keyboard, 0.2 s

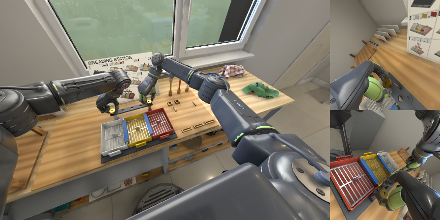R -91 440 455, -1 100 0, -71 -1 -70, 23, tips 15 27 125, 24 63 126, 7 66 126, -10 40 66, -22 39 59. L -281 440 387, -1 100 -1, 100 1 1, 25, tips 15 -25 124, 23 -65 126, 7 -65 125, -10 -40 66, -21 -39 60. Base. Camera 1369, 0 75 66, 100 0 0

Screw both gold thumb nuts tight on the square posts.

R> x17 thumb 1 8 -3 index -1 -3 -2 middle -1 -4 -1 ring 0 0 -2 little 1 0 -2 L> x17 thumb 1 -11 -1 index 0 6 -2 middle 0 -1 -1 ring 0 0 -1 little 0 -1 -2
